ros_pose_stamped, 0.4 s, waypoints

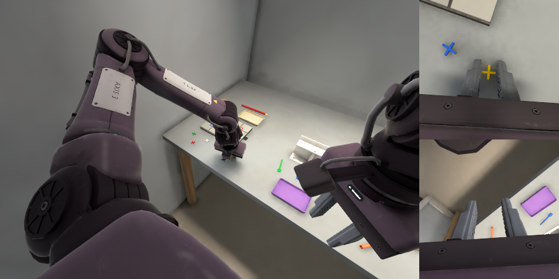R 306 9 311, 0 0 -100, 52 85 0, 32. L 514 349 15, 38 15 -91, 36 -93 0, 19. Camera 110 61 590, 49 51 -70, 72 -69 0
right_pose: {position: {x: 0.3063, y: 0.0089, z: 0.3110}, orientation: {x: -0.270, y: -0.963, z: 0.001, w: 0.001}}
right_gripper: {position: 0.0320}
left_pose: {position: {x: 0.5140, y: 0.3488, z: 0.0151}, orientation: {x: -0.961, y: -0.181, z: -0.206, w: 0.038}}
left_gripper: {position: 0.0191}

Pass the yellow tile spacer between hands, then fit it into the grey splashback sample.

right_pose: {position: {x: 0.3067, y: 0.0091, z: 0.3113}, orientation: {x: -0.270, y: -0.963, z: 0.001, w: 0.001}}
left_pose: {position: {x: 0.5161, y: 0.3114, z: 0.0141}, orientation: {x: -0.977, y: -0.041, z: -0.210, w: 0.009}}
left_gripper: {position: 0.0153}
